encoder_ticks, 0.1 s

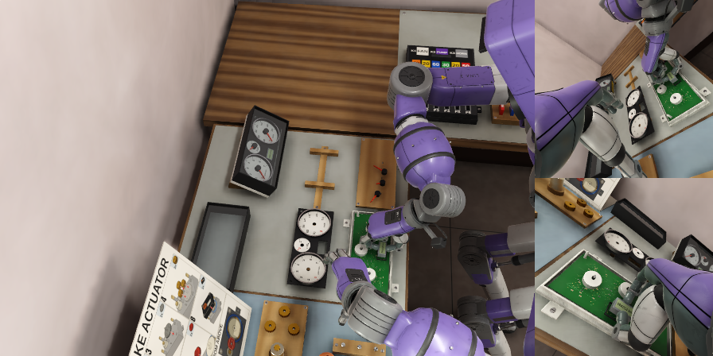R joints 127 -3 -98 110 -127 97 -69, 420 147 789, 0 0 -100, 100 4 0, 6, tips 18 32 106, 18 61 108, 6 44 63, -10 43 56. L joints 108 83 -56 99 125 -72 -69, 496 333 922, 29 -9 -95, -18 97 -14, 96, tips 15 12 123, 21 -106 124, 4 -106 125, -13 -107 122. Torso joints 256. Camera 472 863 1996, 17 -58 -80, -98 -20 -6
3492,2009,938,3302,608,3149,1268,6,18,32,106,18,61,108,6,44,63,-10,43,56,3274,2995,1414,3176,3469,1225,1259,96,15,12,123,21,-106,124,4,-106,125,-13,-107,122,256

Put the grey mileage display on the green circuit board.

3483,2014,942,3303,598,3148,1261,0,18,41,102,19,51,103,6,45,63,-10,43,56,3274,2995,1414,3176,3469,1225,1259,96,15,12,123,21,-106,124,4,-106,125,-13,-107,122,256
